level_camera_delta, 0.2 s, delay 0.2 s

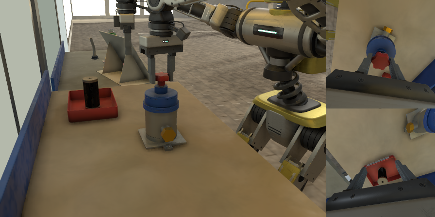R -120 187 995, 0 100 0, 11 0 -99, 79. L -4 226 774, 0 100 0, -89 0 -46, 46. Base. Camera 417, 0 38 92, 100 -1 0

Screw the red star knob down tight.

R500500500 L500500500501602501492 B500500500
